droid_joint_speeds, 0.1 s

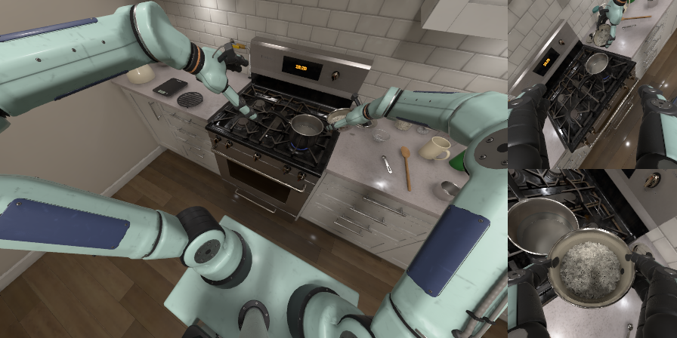R joints -23 41 -11 83 -1 25 32, 800 -8 191, 57 35 -75, 75 -59 30, 113, tips 0 -70 177, 15 67 178, -15 64 178. L joints -17 -27 -16 120 -17 48 14, 471 314 413, 71 -31 -64, -65 -63 -42, 152, tips 0 92 177, 15 -91 178, -15 -91 178. Torso joints 540. Camera 33 36 706, 50 29 -82, 50 -87 0

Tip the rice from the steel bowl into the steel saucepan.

[0.00, 0.28, 0.08, -0.49, -0.17, 0.39, -0.27, 0.36, 0.000, 0.000, 0.000, 0.000, 0.000, 0.000, 0.000, 0.000, 0.000, 0.00, 0.00, 0.01, 0.00, 0.00, 0.00, 0.01, 0.00, 0.000, 0.000, 0.000, 0.000, 0.000, 0.000, 0.000, 0.000, 0.000, 0.001]
